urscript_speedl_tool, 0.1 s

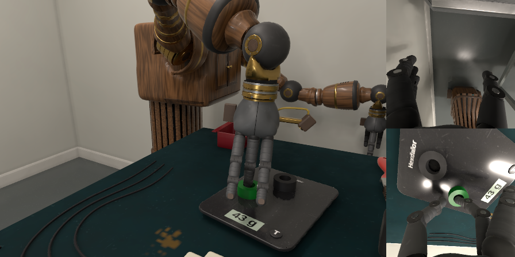R 97 252 491, -9 100 -3, -23 -5 -97, 15, tips 0 -17 145, 23 100 131, 0 15 146, -23 103 129. L 724 471 1125, 0 100 0, -55 0 -84, 126, tips 0 76 145, 23 -74 147, 0 -74 147, -23 -74 147. Camera 1077, -1 30 95, 100 3 0

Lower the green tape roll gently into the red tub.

speedl(in_tool([0.015, 0.010, 0.019, 0.00, 0.00, 0.00]), a=5) # right
rq_move(224) # right
set_thumb([0.000, 0.000, 0.000]) # right
set_index([0.000, 0.000, 0.000]) # right
set_middle([0.000, 0.000, 0.000]) # right
set_ring([0.000, 0.000, 0.000]) # right
speedl(in_tool([0.008, 0.006, 0.000, 0.00, 0.00, 0.00]), a=5) # left
rq_move(0) # left
set_thumb([0.000, 0.000, 0.000]) # left
set_index([0.000, 0.000, 0.000]) # left
set_middle([0.000, 0.000, 0.000]) # left
set_ring([0.000, 0.000, 0.000]) # left
